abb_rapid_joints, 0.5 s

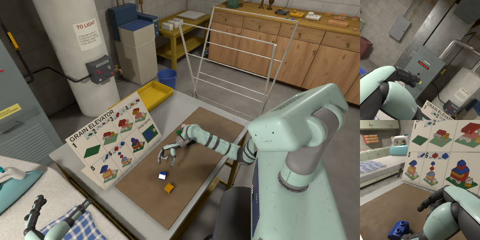R joints 7 20 11 109 86 -81 42, 455 -224 61, 3 78 -63, 100 -4 0, 30, tips 13 10 104, 13 68 106, 5 37 62. L joints 52 85 -16 113 111 -37 97, 508 207 495, 17 -98 -13, -98 -18 3, 81, tips 13 10 103, 18 -89 104, 3 -89 105. Torso joints 264. Base. Camera 228 336 893, 19 -71 -68, -97 -24 -1
T_ROB_R: MoveAbsJ [6.7,19.7,11.4,109.3,85.7,-81.3,41.9], vmax, fine, tool0;
T_ROB_R: g_MoveTo 30.0;
T_ROB_R: Set_thumb [12.6,9.9,104.4];
T_ROB_R: Set_index [13.0,68.4,105.6];
T_ROB_R: Set_middle [5.1,36.5,61.9];
T_ROB_L: MoveAbsJ [51.9,84.9,-15.9,112.5,111.0,-36.6,96.6], vmax, fine, tool0;
T_ROB_L: g_MoveTo 80.6;
T_ROB_L: Set_thumb [12.7,10.3,103.3];
T_ROB_L: Set_index [17.8,-89.0,104.3];
T_ROB_L: Set_middle [3.4,-89.5,105.3];
Set_torso [264.4];
Set_base [0.0,0.0,0.0];

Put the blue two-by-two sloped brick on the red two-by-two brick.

T_ROB_R: MoveAbsJ [6.3,15.2,9.8,107.7,81.6,-79.6,38.0], vmax, fine, tool0;
T_ROB_R: g_MoveTo 30.3;
T_ROB_R: Set_thumb [12.7,10.0,104.4];
T_ROB_R: Set_index [13.0,68.6,105.6];
T_ROB_R: Set_middle [5.1,36.5,62.0];
Set_base [0.1,0.0,0.0];
